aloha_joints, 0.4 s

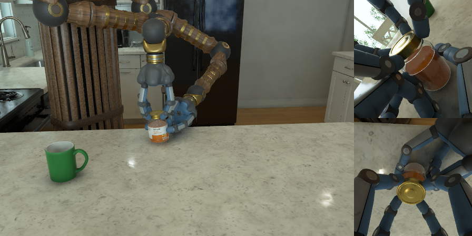R joints -78 82 95 130 101 91 126, 507 -112 110, 1 0 -100, 100 4 1, 52, tips 0 -38 178, 32 8 176, -11 34 177, -40 -6 180. L joints 54 64 -124 117 -137 -2 -83, 536 -98 50, 24 -95 -22, -97 -25 0, 62, tips 0 70 186, -25 1 111, 0 -12 177, 18 -1 144. Torso joints 396. Camera 1245 -858 468, -61 71 -34, 76 65 0
[0.950, 1.116, -2.163, 2.035, -2.392, -0.035, -1.442, 0.32, 0.000, 0.070, 0.186, -0.025, 0.001, 0.111, 0.000, -0.012, 0.177, 0.018, -0.001, 0.144, -1.365, 1.425, 1.662, 2.263, 1.760, 1.588, 2.197, 0.27, 0.000, -0.038, 0.178, 0.032, 0.008, 0.176, -0.011, 0.034, 0.177, -0.040, -0.006, 0.180, 0.396]

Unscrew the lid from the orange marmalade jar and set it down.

[0.914, 1.162, -2.174, 2.026, -2.364, -0.069, -1.408, 0.24, 0.000, 0.037, 0.179, -0.026, 0.000, 0.113, 0.000, 0.000, 0.170, 0.027, 0.005, 0.134, -1.367, 1.378, 1.633, 2.258, 1.765, 1.643, 1.492, 0.19, 0.000, -0.006, 0.161, -0.008, -0.008, 0.151, 0.004, -0.007, 0.152, 0.009, 0.002, 0.150, 0.396]
